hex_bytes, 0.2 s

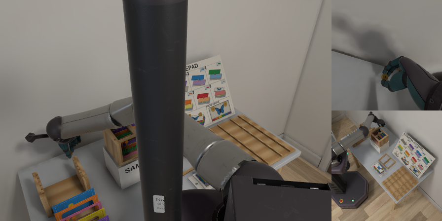R -393 766 809, 0 100 0, -23 0 97, 15, tips 15 33 125, 24 63 125, 6 63 126, -10 41 59, -22 41 53. Base. Camera 811, -1 57 82, 100 1 0

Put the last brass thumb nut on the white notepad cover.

7EF7E6750800800800FE8800800800800800800800800800800800800800800800800800800
